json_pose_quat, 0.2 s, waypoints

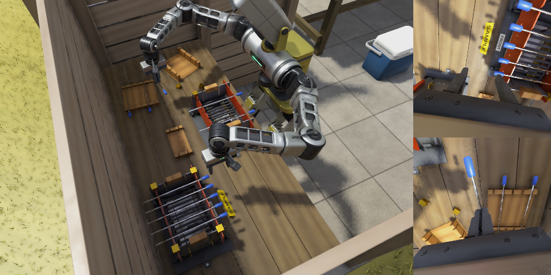R 506 -259 146, 1 1 -100, 100 6 1, 4. L 475 337 207, 0 0 -100, 100 -5 0, 60. Base. Camera 688 748 1096, -22 -51 -83, -90 44 -4
{"right": {"position": [0.506, -0.259, 0.146], "rotation": [0.001, 0.685, 0.728, 0.006], "gripper": 0.004}, "left": {"position": [0.475, 0.337, 0.207], "rotation": [0.000, -0.725, -0.689, -0.002], "gripper": 0.060}, "base": [0.000, 0.000, 0.000]}

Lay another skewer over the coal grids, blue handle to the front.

{"right": {"position": [0.459, -0.213, 0.180], "rotation": [-0.001, 0.568, 0.823, 0.003], "gripper": 0.001}, "left": {"rotation": [-0.004, -0.725, -0.689, 0.002]}}
